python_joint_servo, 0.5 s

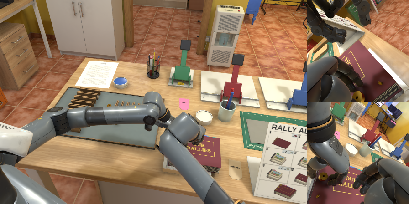R joints 56 73 -48 128 56 -84 71, 561 -179 187, -1 0 -100, 100 -8 -1, 36, tips 16 21 123, 26 73 125, 6 73 125, -13 40 67. L joints 68 26 -56 84 73 -64 -7, 611 -104 96, 2 3 -100, -33 94 2, 36, tips 16 -21 124, 26 -73 125, 6 -73 125, -13 -40 66. Torso joints 555. Base. Camera 12 -329 870, 66 37 -65, 50 -86 3
right.servo_j([0.979, 1.275, -0.831, 2.242, 0.983, -1.458, 1.235])
right.gripper.move(0.036)
right.move_thumb(0.016, 0.021, 0.123)
right.move_index(0.026, 0.073, 0.125)
right.move_middle(0.006, 0.073, 0.125)
right.move_ring(-0.013, 0.040, 0.067)
left.servo_j([1.189, 0.446, -0.983, 1.462, 1.270, -1.117, -0.113])
left.gripper.move(0.036)
left.move_thumb(0.016, -0.021, 0.124)
left.move_index(0.026, -0.073, 0.125)
left.move_middle(0.006, -0.073, 0.125)
left.move_ring(-0.013, -0.040, 0.066)
torso.move(0.555)
base.move(0.000, 0.000, 0.000)

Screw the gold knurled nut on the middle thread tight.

right.servo_j([0.977, 1.251, -0.842, 2.209, 0.988, -1.391, 1.130])
right.move_thumb(0.016, 0.020, 0.123)
right.move_ring(-0.013, 0.040, 0.066)
left.servo_j([1.190, 0.518, -0.959, 1.515, 1.313, -1.140, -0.124])
left.move_thumb(0.017, -0.021, 0.124)
left.move_ring(-0.013, -0.041, 0.066)
torso.move(0.556)
